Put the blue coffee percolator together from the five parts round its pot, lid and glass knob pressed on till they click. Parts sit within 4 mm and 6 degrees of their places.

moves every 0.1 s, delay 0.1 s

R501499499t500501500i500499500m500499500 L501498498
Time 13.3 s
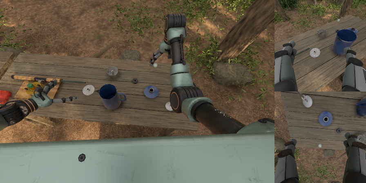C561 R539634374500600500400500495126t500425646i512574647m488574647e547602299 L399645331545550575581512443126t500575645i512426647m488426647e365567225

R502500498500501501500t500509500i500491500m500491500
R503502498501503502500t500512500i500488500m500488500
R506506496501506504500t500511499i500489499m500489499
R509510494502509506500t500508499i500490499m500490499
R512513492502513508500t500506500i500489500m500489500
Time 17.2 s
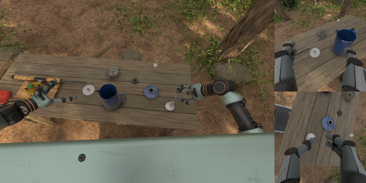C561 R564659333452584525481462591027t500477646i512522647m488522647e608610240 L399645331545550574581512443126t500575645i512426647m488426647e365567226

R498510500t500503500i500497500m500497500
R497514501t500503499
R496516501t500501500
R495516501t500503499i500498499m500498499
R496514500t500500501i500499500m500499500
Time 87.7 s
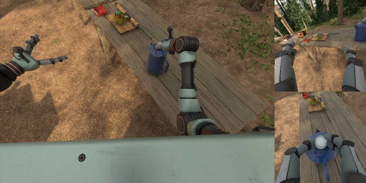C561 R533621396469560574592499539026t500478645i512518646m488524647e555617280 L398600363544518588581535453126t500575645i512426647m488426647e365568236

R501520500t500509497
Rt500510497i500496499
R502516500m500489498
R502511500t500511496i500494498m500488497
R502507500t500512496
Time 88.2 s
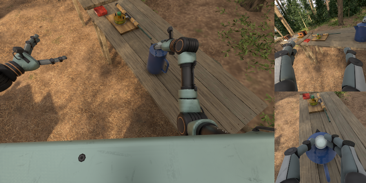C561 R533621396469560574592499539026t500478645i512518645m488524647e555617281 L398600363544518588581535453126t500575645i512426647m488426647e365568236

R501503500
R501502499t500513496i500494499m500487497
hold
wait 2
R501501499t500509497i500497499m500490497
R501500499t500507498i500498500m500491498
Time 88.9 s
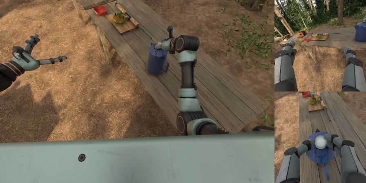C561 R533621395470562572592500539025t500478645i512517645m488524647e554617280 L398600363544518588581535453126t500575645i512426647m488426647e365568235

R501497500t500506499i500499500m500492498
R501494499t500505499i500501500m500493498
R501493499t500504499m500495499
R501493499
R501495499t500503499
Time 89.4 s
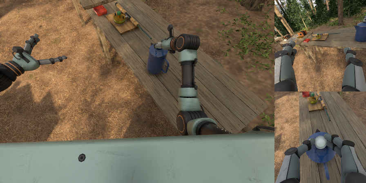C561 R533620395470563572592500539025t500478645i512518645m488524647e554616280 L398600362544518588581535453126t500575645i512426647m488426647e365568234

hold
Rt500501500i500501501
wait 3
Rm500497499
R500498499t500501500m500499500
Rt500499500i500501500m500501500
Rt500497500i500502500m500502500
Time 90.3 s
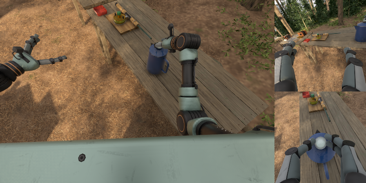C561 R533619395470562572592500539025t500479645i512519646m488524647e554616281 L398600363544518588581535453126t500575645i512426647m488426647e365568234

R501497499t500496500i500504500m500503500
R502494499t500495500i500505500m500504500
R502485498t500493500i500509500m500506500
R503477496t500496500i500505500m500501499
R507470491t500490500i500511500m500508499
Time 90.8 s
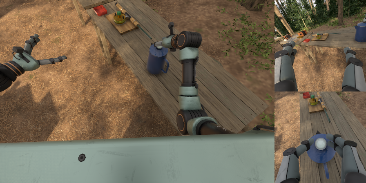C561 R533616395470562572592500539037t500473645i512525647m488529647e554616282 L398600363544518588581535453126t500575645i512426647m488426647e365568234

R513469484t500485500i500516500m500514499
R520471474m500513500
R525476466t500492500
R529479462i500503500
R530480460
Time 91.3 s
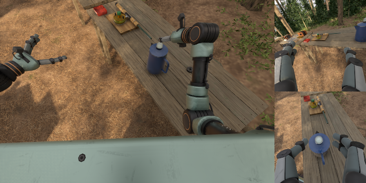C561 R540602385470562572592500539068t500457645i512542647m488542647e562616282 L398600362544518588581535453126t500575645i512426647m488426647e365568234

R530481460
R530481461
R528482463
R524485468
R517489477
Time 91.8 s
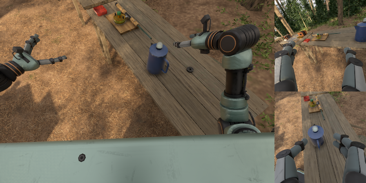C561 R556591364470562572592500539069t500456645i512543647m488543647e603608270 L398600363544518588581535453126t500575645i512426647m488426647e364568235

R510493486
R504496493
hold
hold
hold
